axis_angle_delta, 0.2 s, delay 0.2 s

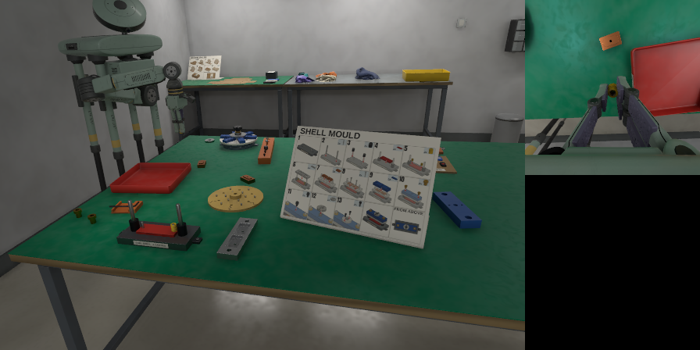R 638 -100 177, 0 0 -100, 37 -93 0, 13. Base. Camera 1876 -1030 552, -59 71 -38, 78 63 -5

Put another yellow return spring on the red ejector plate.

position: 0.0 -0.1 0.0; rotation: 0.99 0.11 -0.01 0.1; gripper: 0.0
base: 2.1 -7.6 2.4
